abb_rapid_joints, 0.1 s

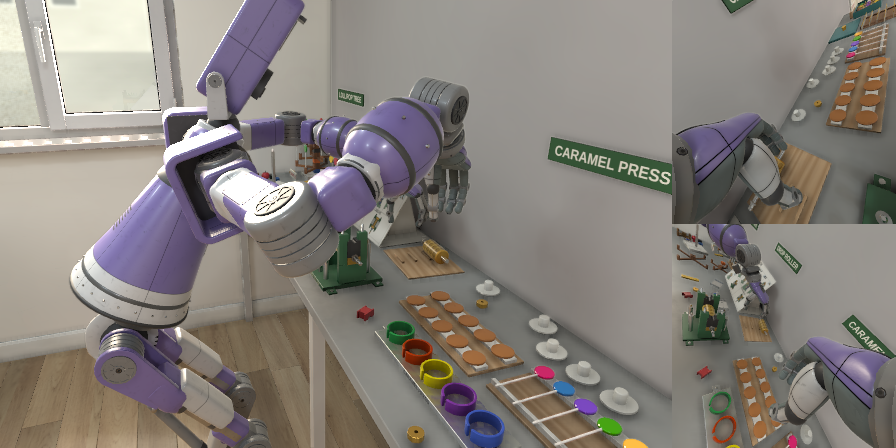R joints 136 89 -78 109 111 -81 -15, 418 -351 321, 0 0 -100, 76 65 0, 38, tips 15 20 124, 21 73 125, 4 73 126, -13 74 122. L joints 119 36 -93 98 73 -53 29, 571 32 151, -1 0 -100, -77 64 1, 60, tips 15 -9 124, 21 -84 125, 4 -84 126, -12 -85 121. Torso joints 402. Base. Camera -46 -1039 592, 34 87 -35, 93 -36 1
T_ROB_R: MoveAbsJ [135.8,88.8,-78.3,109.4,111.0,-81.3,-15.4], vmax, fine, tool0;
T_ROB_R: g_MoveTo 38.2;
T_ROB_R: Set_thumb [15.4,20.0,124.4];
T_ROB_R: Set_index [21.0,73.0,125.5];
T_ROB_R: Set_middle [3.6,73.4,125.5];
T_ROB_R: Set_ring [-13.1,73.6,122.1];
T_ROB_L: MoveAbsJ [118.7,35.7,-93.3,98.0,73.2,-53.4,28.7], vmax, fine, tool0;
T_ROB_L: g_MoveTo 60.0;
T_ROB_L: Set_thumb [14.9,-9.2,124.5];
T_ROB_L: Set_index [21.1,-83.9,125.3];
T_ROB_L: Set_middle [4.2,-84.4,125.6];
T_ROB_L: Set_ring [-12.1,-84.8,121.3];
Set_torso [401.6];
Set_base [0.0,0.0,0.0];

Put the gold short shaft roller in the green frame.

T_ROB_R: MoveAbsJ [135.9,88.8,-78.2,109.3,111.1,-81.4,-15.4], vmax, fine, tool0;
T_ROB_R: Set_thumb [15.4,20.1,124.4];
T_ROB_R: Set_middle [3.7,73.1,125.5];
T_ROB_R: Set_ring [-13.0,73.3,122.1];
T_ROB_L: MoveAbsJ [117.2,29.5,-94.8,86.0,64.6,-54.9,42.9], vmax, fine, tool0;
T_ROB_L: g_MoveTo 60.2;
T_ROB_L: Set_thumb [14.9,-8.9,124.5];
T_ROB_L: Set_index [21.0,-83.8,125.2];
T_ROB_L: Set_middle [4.2,-84.6,125.7];
T_ROB_L: Set_ring [-12.1,-85.0,121.4];
Set_base [0.0,0.1,0.0];
